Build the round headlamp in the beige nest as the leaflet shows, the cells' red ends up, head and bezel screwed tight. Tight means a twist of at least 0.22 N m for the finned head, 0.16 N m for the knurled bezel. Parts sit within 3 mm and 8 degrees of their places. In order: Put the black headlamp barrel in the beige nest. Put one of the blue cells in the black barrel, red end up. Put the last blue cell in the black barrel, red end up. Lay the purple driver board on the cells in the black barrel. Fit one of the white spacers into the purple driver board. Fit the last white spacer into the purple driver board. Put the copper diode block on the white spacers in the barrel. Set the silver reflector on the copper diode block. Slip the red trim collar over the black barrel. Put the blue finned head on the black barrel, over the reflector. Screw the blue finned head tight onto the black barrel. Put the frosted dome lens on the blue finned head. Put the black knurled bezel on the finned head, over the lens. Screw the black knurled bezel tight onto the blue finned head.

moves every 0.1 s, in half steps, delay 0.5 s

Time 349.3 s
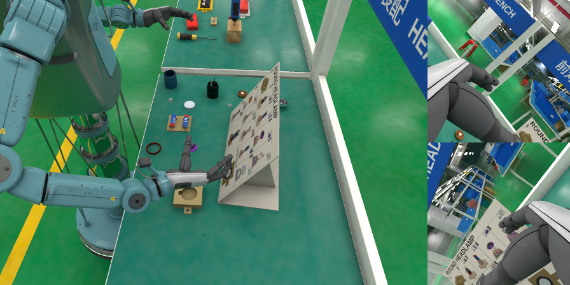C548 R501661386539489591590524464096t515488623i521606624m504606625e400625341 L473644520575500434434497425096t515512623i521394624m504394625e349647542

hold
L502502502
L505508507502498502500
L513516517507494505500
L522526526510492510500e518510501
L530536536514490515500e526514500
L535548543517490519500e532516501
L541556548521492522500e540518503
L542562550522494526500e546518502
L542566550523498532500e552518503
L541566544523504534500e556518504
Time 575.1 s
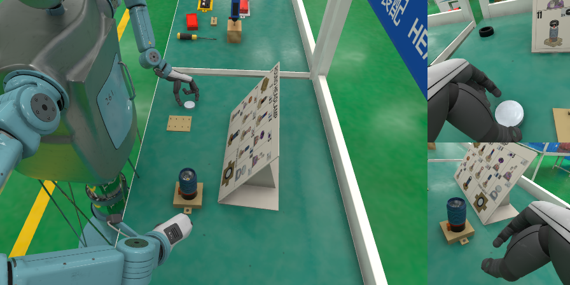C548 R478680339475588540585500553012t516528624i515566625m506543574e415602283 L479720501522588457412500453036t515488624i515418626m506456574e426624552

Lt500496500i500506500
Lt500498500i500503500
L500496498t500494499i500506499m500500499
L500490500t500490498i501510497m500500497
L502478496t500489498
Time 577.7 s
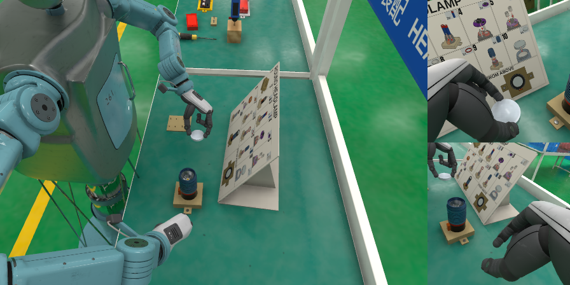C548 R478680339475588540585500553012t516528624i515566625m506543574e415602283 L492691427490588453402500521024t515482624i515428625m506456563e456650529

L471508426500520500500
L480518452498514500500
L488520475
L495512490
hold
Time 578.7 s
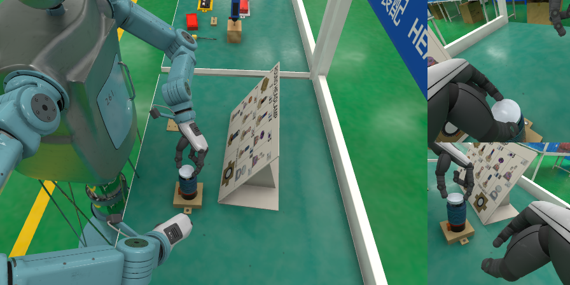C548 R478680339475588540585500553012t516528624i515566625m506543574e415602283 L486689391474588459415500553024t515482624i515428625m506456563e475655497

L502516500
L500510500
hold
Lt501490499i501510498m500499500
Lt501493499i501506499
Lt501494499i501505499m500500502
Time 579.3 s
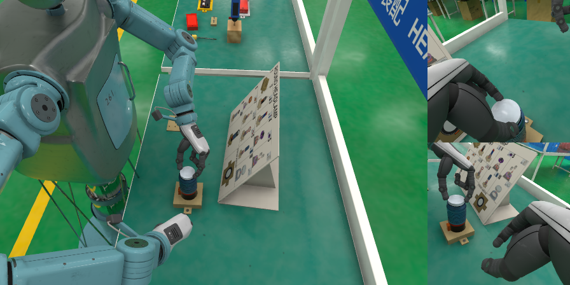C548 R478680339475588540585500553012t516528624i515566625m506543574e415602283 L487691391472588460415497553024t515482624i515428625m506456563e475655496

Lt500497500i500503500m500500501
Lt500499500i500501500m500501500
Lt500501500i500499500m500500499
Lt500501500i500499500
Lt500502500i500498500
Lt500503500i500498500
Lt500505500i500493500m500501504
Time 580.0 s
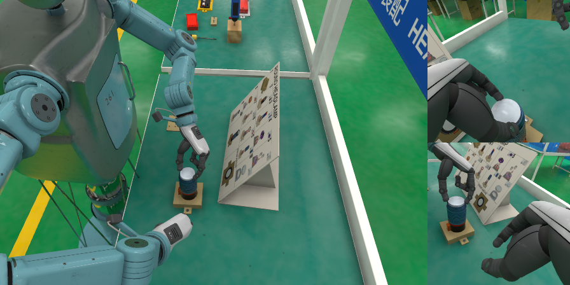C548 R478680339475588540585500553012t516528624i515566625m506543574e415602283 L487692391472588460415497553026t515482624i515427626m506456564e475656496

Lt500503500m500500506
L502494502t500501500i500496500m500500506
L505482506m500500506
L507472509m500500505
L507470509m500500504e515478511
L505478508e513482507
hold
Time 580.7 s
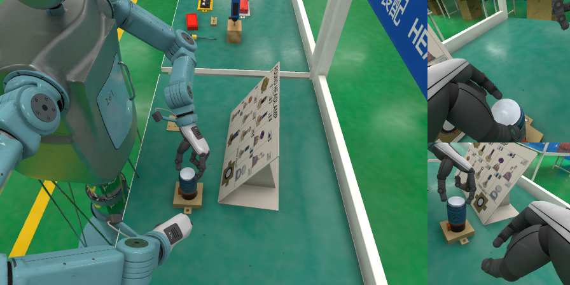C548 R478680339475588540585500553012t516528624i515566625m506543574e415602283 L487692391472588460415497553034t515487624i515421626m506456566e475656496

Lm500500501
hold
hold
Li500499500m500500501
Lt500506501i502492501m499499512
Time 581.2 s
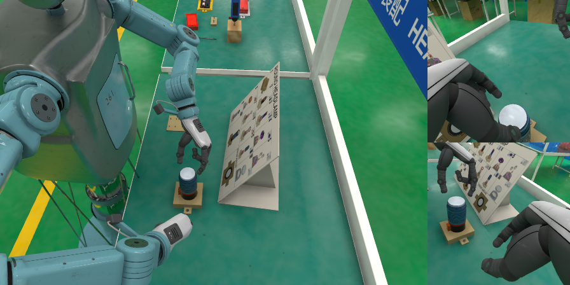C548 R478680339475588540585500553012t516528624i515566625m506543574e415602283 L488687393473588460415497553034t515487624i515420626m506456573e477652498

Lt500515501i505483501m499486535
Lt500522499i506481499m499456547
Lt500520498i506484498m501442538
Li505490498m501456518
Lm501476502
Lm501489499
hold
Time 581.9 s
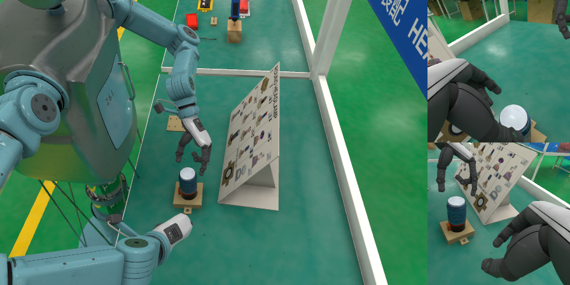C548 R478680339475588540585500553012t516528624i515566625m506543574e415602283 L488686393472588460415497553052t515496626i518407627m505452598e477652498

hold
hold
hold
hold
hold
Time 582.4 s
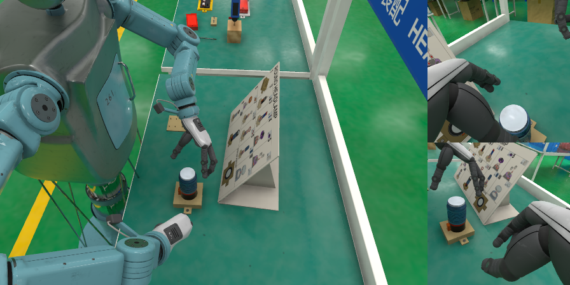C548 R478680339475588540585500553012t516528624i515566625m506543574e415602283 L488686393472588460415497553096t515512623i524396625m506396625e477652498

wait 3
L509498527502496500500t500491501i500503500m500504500
L519496558504490500500t500489501i500509500m500510500
L528494586508486497500t500490501i500510500m500512500
L531492600510482497500t500494501i500502500m500502500
L536492605510480497500t501483501i500503500m500507500e475464583
L536494609510480499500t500496501i500500499m500502501
L536492609510480499500t500488500i499507500m500508500
L534492609510482497500t500507499i500500499m500501500
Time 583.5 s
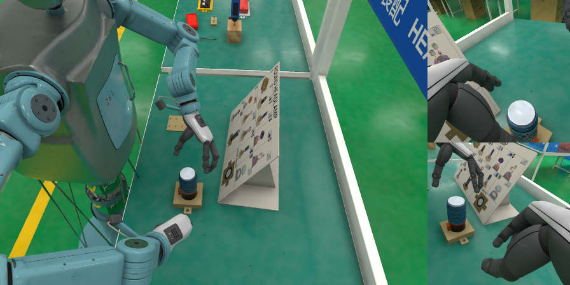C548 R478680339475588541585500553012t516528624i515566625m506543574e415602283 L490686399474588461413497550091t515506624i524400626m507398625e476651503

L536492609510482497500
L536494609510480499500m500498500
L536492607510480497500t500504500i500499500
L536492607510480497500m500499500e458452550
L536492607510480497500e458450546
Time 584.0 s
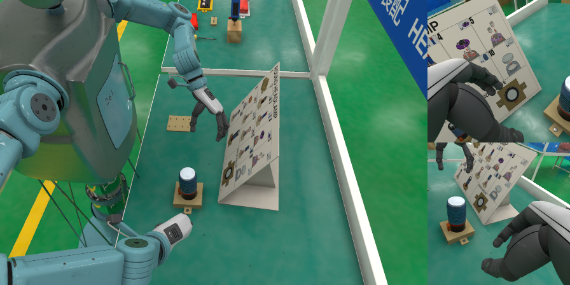C548 R478680339475588541585500553012t516528624i515566625m506543574e415602283 L499684426482592465406495534071t515493625i524407625m507407626e469642524

L536494609510480497500
L536494609510480497500
L538496609512480499500
L542500607512480499500
L546504604510480497500
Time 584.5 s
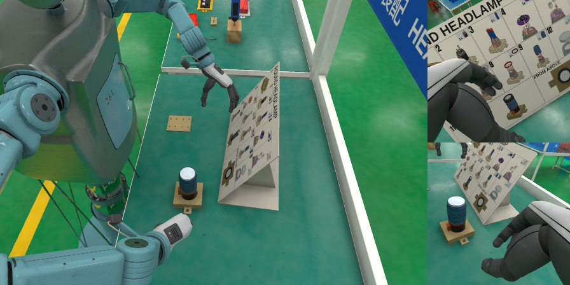C548 R478680339475588541585500553012t516528624i515566625m506543574e415602283 L509682455490595470401495516078t515500624i524407625m507407625e457631540

L547512602510480497500
L551520600512478499500
L557528595512478501500
L562534589512478501500
L566544580510478499500
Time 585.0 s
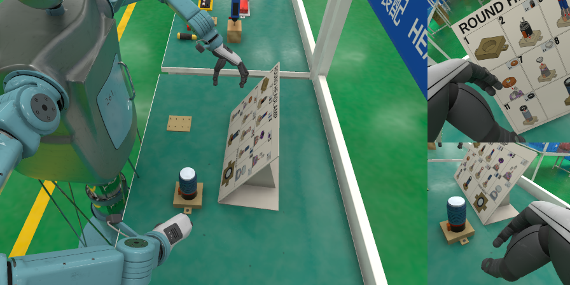C548 R478680339475588541585500553012t516528624i515566625m506543574e415602283 L518681481496597477400496500078t515500624i524407625m507407625e447621548

L569554572510478499500e548528472
L572562564510480501500
L575564557512480501500
L575568555512480501500
L573568552510482501500
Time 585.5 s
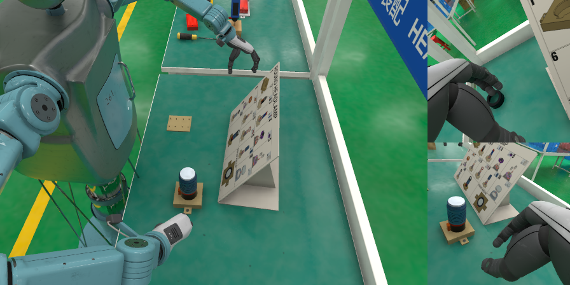C548 R478680339475588540585500553012t516528624i515566625m506543574e415602283 L533687510500599487402498478078t515500624i524407625m507407625e447622548

L559558535508486501500
L541546514506490499500
L522526502
L508510499502498500500
hold
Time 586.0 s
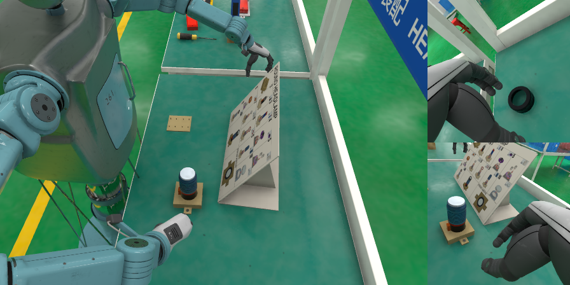C548 R478680339475588540585500553012t516528624i515566625m506543574e415602283 L552703528501600496408499460078t515500624i524407625m507407625e462631537

hold
hold
L505512489t500495500i500505500m500505500
L510524481
L514530477i500505500m500505500
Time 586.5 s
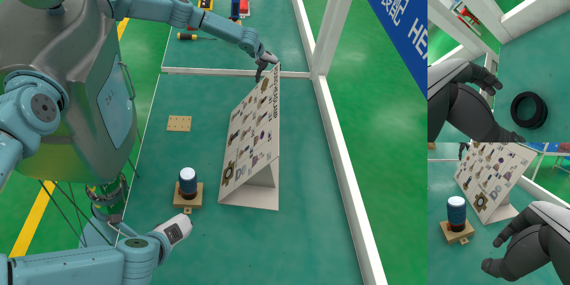C548 R478680339475588540585500553012t516528624i515566625m506543574e415602283 L561712533500600500412500453078t515500624i524407625m507407625e472637524

L510532481t500496500i500505500m500505500
L507530487t500496500i500505500m500505500
L502528496t500496500i500505500m500505500
L500516500t500496500i500505500m500505500
L500506500t500496500i500505500m500505500
